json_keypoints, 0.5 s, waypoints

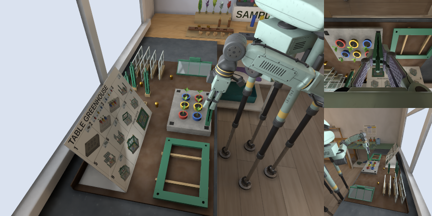R 573 138 199, 15 -9 -98, 50 86 0, 19. Base. Camera 939 649 750, -22 -69 -69, -94 33 -2
{"arm": {"points": [554.1, 149.1, 317.4, 562.7, 121.1, 199.4, 582.4, 155.0, 199.3]}, "base": [0.0, 0.0, 0.000]}

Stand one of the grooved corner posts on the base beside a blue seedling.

{"arm": {"points": [554.4, 148.5, 291.4, 567.8, 128.8, 173.4, 578.0, 146.4, 173.4]}, "base": [0.1, 0.0, 0.000]}
